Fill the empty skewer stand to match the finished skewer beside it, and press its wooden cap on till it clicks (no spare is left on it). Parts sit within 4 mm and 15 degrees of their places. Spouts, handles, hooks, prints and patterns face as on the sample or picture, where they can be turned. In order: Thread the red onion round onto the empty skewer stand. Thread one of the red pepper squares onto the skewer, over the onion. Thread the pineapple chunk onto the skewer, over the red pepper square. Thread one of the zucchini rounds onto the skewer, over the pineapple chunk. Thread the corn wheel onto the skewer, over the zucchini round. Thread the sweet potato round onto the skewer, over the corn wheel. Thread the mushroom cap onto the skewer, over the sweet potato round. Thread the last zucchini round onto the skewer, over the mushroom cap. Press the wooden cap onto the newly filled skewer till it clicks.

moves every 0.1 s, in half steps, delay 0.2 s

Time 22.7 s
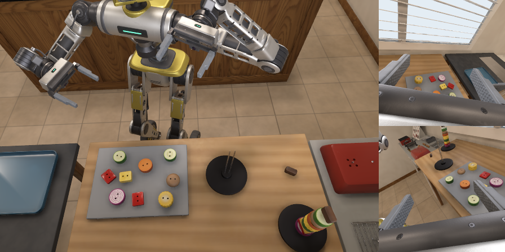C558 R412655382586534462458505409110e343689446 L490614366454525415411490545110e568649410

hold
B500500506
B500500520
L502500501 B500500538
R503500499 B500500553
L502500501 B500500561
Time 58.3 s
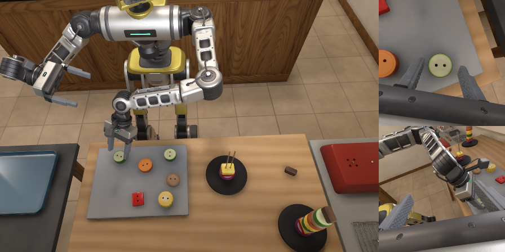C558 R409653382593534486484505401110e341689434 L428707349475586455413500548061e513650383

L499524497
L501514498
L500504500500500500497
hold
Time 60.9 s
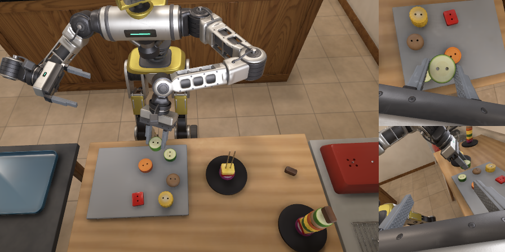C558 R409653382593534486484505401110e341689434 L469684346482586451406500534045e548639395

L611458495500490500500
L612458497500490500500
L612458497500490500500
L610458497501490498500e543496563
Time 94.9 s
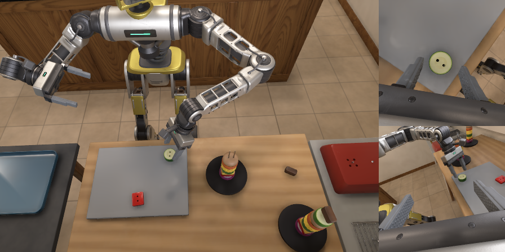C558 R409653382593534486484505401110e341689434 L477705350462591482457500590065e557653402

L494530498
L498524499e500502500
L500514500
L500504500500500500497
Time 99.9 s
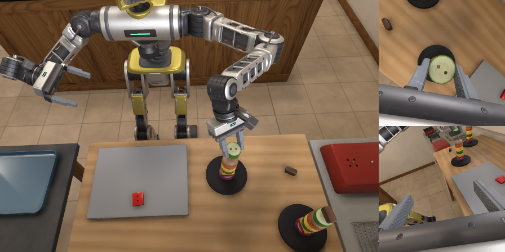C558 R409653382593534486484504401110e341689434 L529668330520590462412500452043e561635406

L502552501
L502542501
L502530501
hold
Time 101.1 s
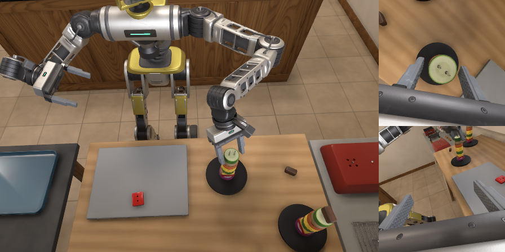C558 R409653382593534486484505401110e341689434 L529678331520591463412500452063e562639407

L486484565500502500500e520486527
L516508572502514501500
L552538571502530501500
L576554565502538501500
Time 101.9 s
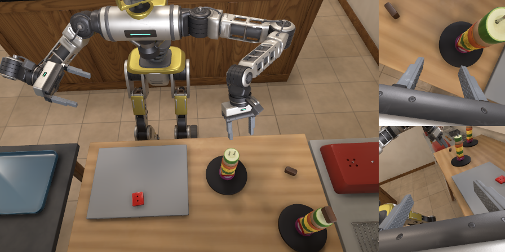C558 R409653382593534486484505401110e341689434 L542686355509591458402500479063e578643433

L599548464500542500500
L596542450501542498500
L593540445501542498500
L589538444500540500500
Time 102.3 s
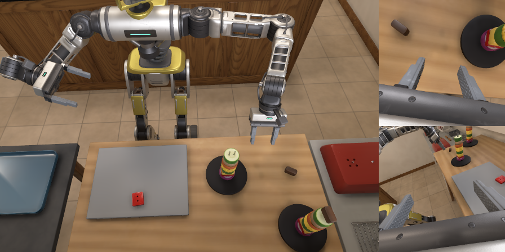C558 R409653382593534486484504401110e341689434 L563696351496591458400499509060e581646445

L584536446498538499500
L571528454499532497500e477504431
L554522465499526497500e475504431
L535512475498518499500e478508451
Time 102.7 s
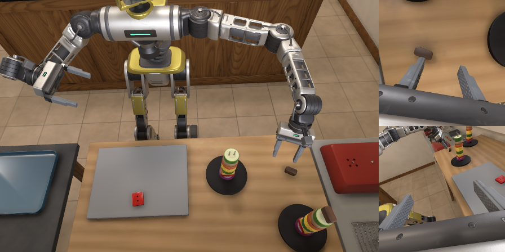C558 R409653382593534486484505401110e341689434 L582704340484591461407499536060e578648434

L520510486500510500500
L508504495501504498500
L501500498
hold
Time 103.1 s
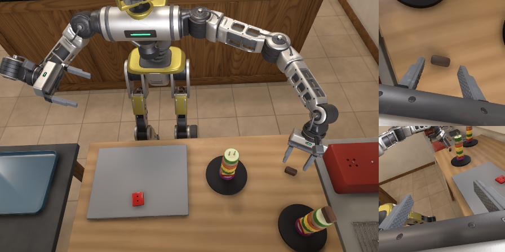C558 R409653382593534486484505401110e341689434 L589707335480591462411499546060e573649423

hold
L496510494500500500497
L493522489500500500494
L492532486
L495532490
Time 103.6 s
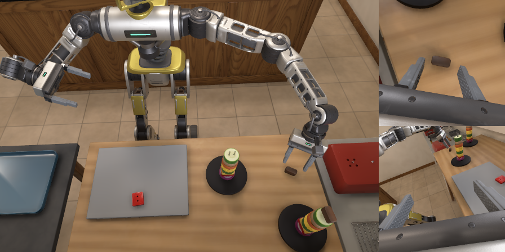C558 R409653382593534486484505401110e341689434 L588708335481591463411500546058e573650422

L498530493
L499524497
L500514500
L500506500500498500497
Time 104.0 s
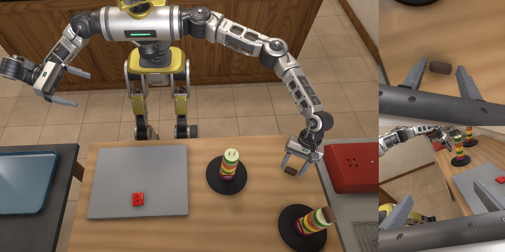C558 R409653382593534486484505401110e341689434 L587714333481591463411500546054e571652419

hold
L498500499500500500500
hold
hold
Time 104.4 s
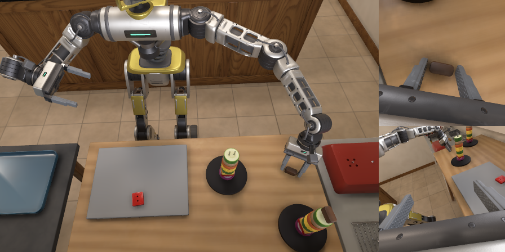C558 R409653382593534486484505401110e341689434 L587716332481591462411500545051e571653419

hold
L502500501500500500483
hold
L500500500
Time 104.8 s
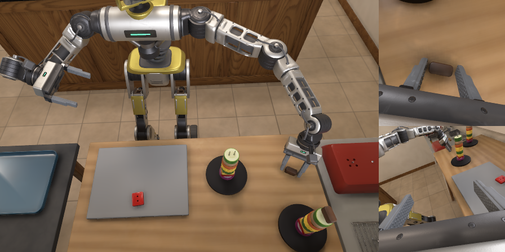C558 R409653382593534486484505401110e341689434 L587716332481591462411500546050e571653419

hold
L500492500500498500493
L500476500500496500504
L497454501500492500500
L489434502500488500500
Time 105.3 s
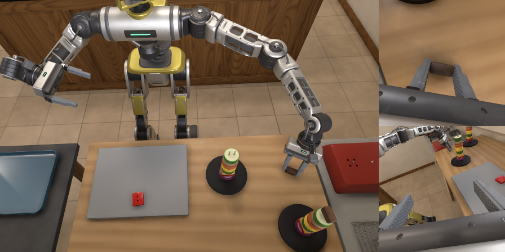C558 R409653382593534486484505401110e341689434 L587715332481591462411500545040e571653419

L470426506500486500500
L445426511500484500500
L422430515500482500500
L410430518500480500500
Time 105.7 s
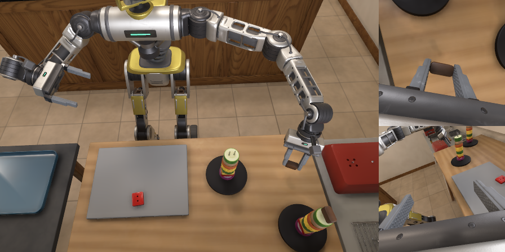C558 R409653382593534486484505401110e341689434 L583701333485591461407500537040e574648424

L403432519501478503500
L401430520501478503500
L399430520501480503500
L401430518500480500500
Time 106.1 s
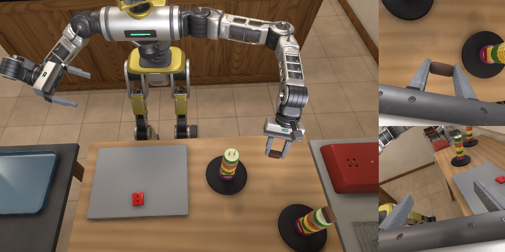C558 R409653382593534486484505401110e341689434 L564686337491591459402500522040e577644431

L403432519500478500500e488470476
L405434520502478501500
L415440517502482501500
L429450514500484500500
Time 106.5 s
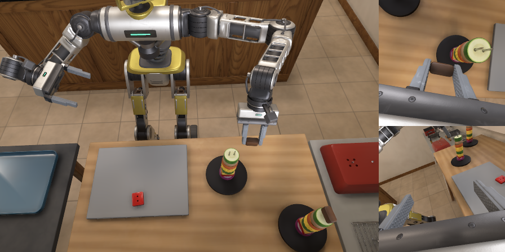C558 R409653382593534486484505401110e341689434 L543671341497590457400500507040e576639428

L450464509499488502500
L468478505
L484490503502498501500
L495496502500498500500
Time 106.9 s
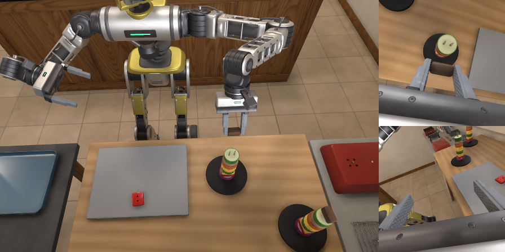C558 R409653382593534486484505401110e341689434 L529662344501590457400500496040e572634422

hold
hold
hold
L500502487500500500490
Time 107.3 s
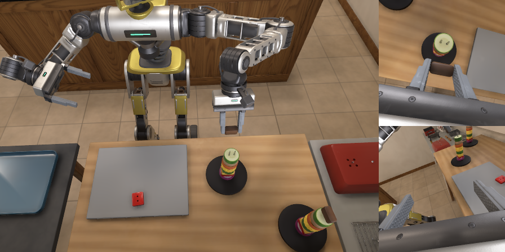C558 R409653382593534486484505401110e341689434 L528661344502591458400500496040e571633420

L501502475
L502502460500502500500
L503504452
L502506454
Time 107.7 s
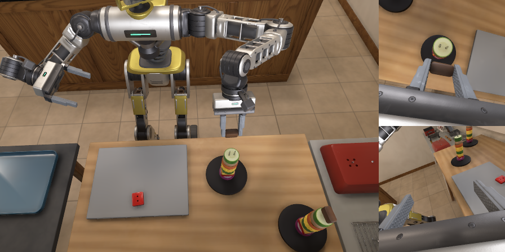C558 R409653382593534486484505401110e341689434 L528661341502591458400500496039e570633419

L502508460
L502510473
L501514485500502500500
L502518494
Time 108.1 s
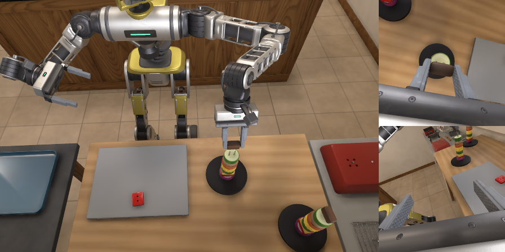C558 R409653382593534486484505401110e341689434 L529662331501591458400500496039e566633413

L501520498
L500524500
L500528500
L500530500
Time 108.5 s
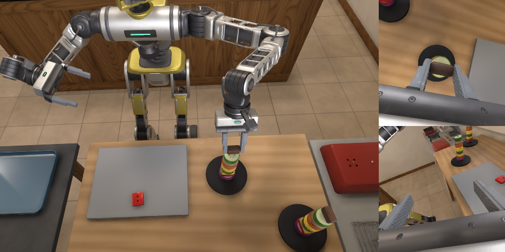C558 R409653382593534486484505401110e341689434 L529666330501591458400500497039e566634413

L500526500
L502526501
hold
hold
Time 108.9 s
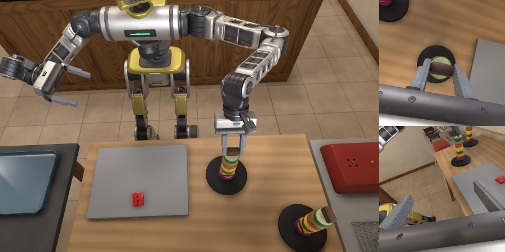C558 R409653383593534486484504401110e341689434 L529669330501590456400500497039e566635413

L502518501
L502510501
L502504501
L502498501
hold
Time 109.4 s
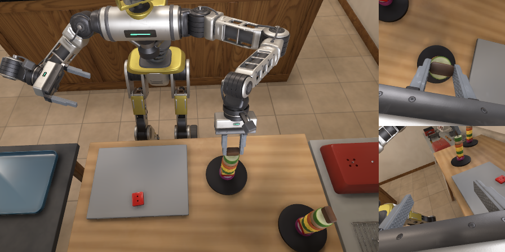C558 R409653382593534486484504401110e341689434 L529669330501590456400500497039e567636413

hold
hold
L502500501502500501531
hold
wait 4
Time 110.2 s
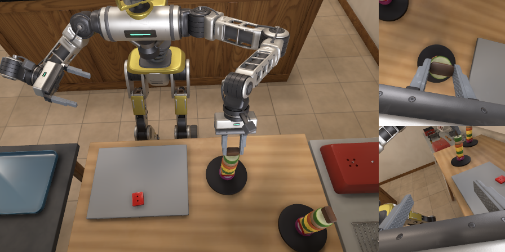C558 R409653382593534486484505401110e341689434 L529669330501590457400500497039e566635413

hold
L497500501
L497498501
L500488506
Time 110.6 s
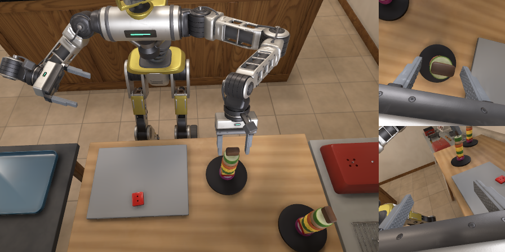C558 R409653382593534486484505401110e341689434 L529669330501591458400499497070e566635413

L499472515500500500507
L496456533
L494448551500500500514e512476524
L490458573
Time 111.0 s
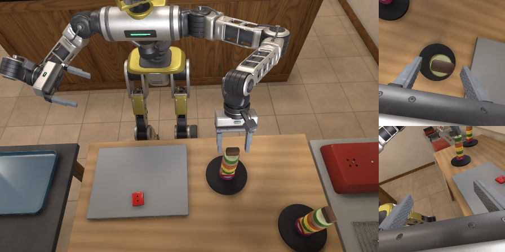C558 R409653382593534486484505401110e341689434 L529666332501591458400499497070e566634413

L485476586500500500504
L484490584
L487492570
L491496548
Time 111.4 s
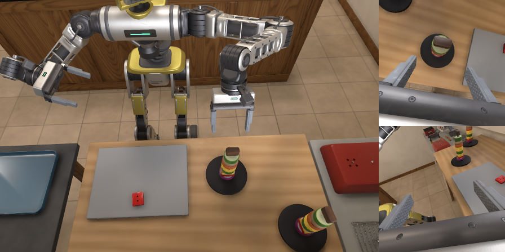C558 R409653382593534486484504401110e341689434 L527658346501590457400500497088e571632421

L494498528
L498500512
L499500504
hold
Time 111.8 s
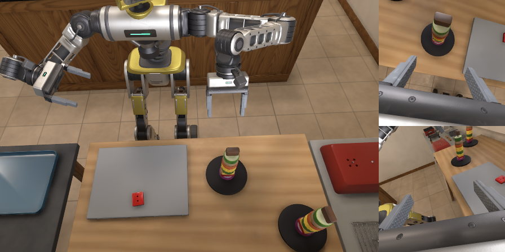C558 R409653382593534486484505401110e341689434 L524656357501590457400500497088e574633426

hold
hold
hold
hold
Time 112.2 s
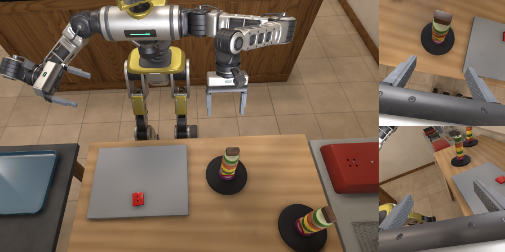C558 R409653382593534486484505401110e341689434 L524656357501591458400500497088e574633426

hold
hold
hold
hold
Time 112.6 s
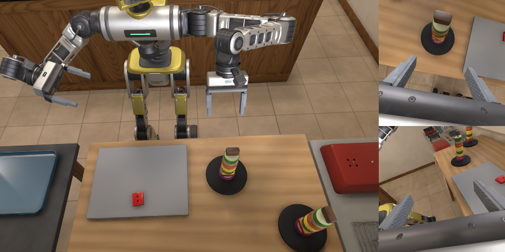C558 R409653382593534486484505401110e341689434 L524656357501591458400500497088e574633426

done
